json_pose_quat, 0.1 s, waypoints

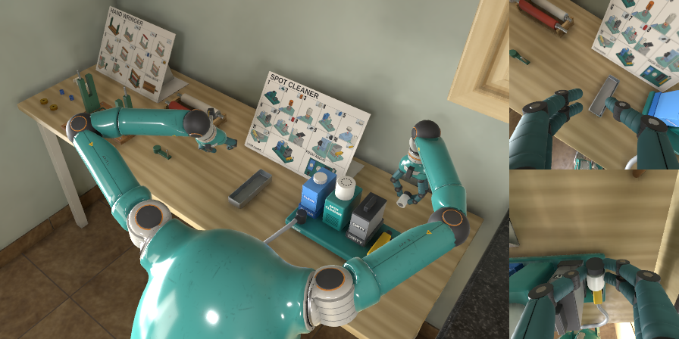R 591 -320 158, -6 1 -100, -25 -97 1, 20, tips 0 -17 145, 12 19 146, -12 20 146. L 473 245 244, 58 3 -81, 24 -96 13, 32, tips 0 25 145, 12 -24 146, -12 -24 146. Base. Camera -513 -312 1219, 66 30 -69, 41 -91 0
{"right": {"position": [0.591, -0.320, 0.158], "rotation": [0.001, 0.991, -0.127, -0.029], "gripper": 0.020, "thumb": [0.000, -0.017, 0.145], "index": [0.012, 0.019, 0.146], "middle": [-0.012, 0.020, 0.146]}, "left": {"position": [0.473, 0.245, 0.244], "rotation": [0.026, 0.943, 0.136, 0.304], "gripper": 0.032, "thumb": [0.000, 0.025, 0.145], "index": [0.012, -0.024, 0.146], "middle": [-0.012, -0.024, 0.146]}, "base": [0.000, 0.000, 0.000]}

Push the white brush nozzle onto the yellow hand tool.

{"right": {"position": [0.592, -0.320, 0.107], "rotation": [-0.002, 0.992, -0.123, -0.028], "gripper": 0.006, "thumb": [0.000, 0.015, 0.128], "index": [0.012, -0.008, 0.133], "middle": [-0.012, -0.008, 0.133]}, "left": {"position": [0.464, 0.168, 0.245], "rotation": [0.052, 0.940, 0.176, 0.289], "gripper": 0.023, "thumb": [0.000, 0.024, 0.146], "index": [0.012, -0.023, 0.146], "middle": [-0.012, -0.023, 0.147]}}
